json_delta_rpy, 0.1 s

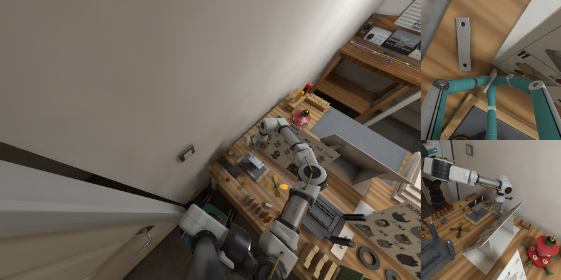R 663 -2 37, 0 0 -100, -18 -98 0, 0, tips 0 -8 199, 4 4 199, -4 4 199. Base. Camera 87 30 1023, 39 26 -88, 54 -84 0

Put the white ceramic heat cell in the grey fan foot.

{"arm": {"position": {"x": -0.2, "y": -0.5, "z": 2.6}, "grip": 0.08}}
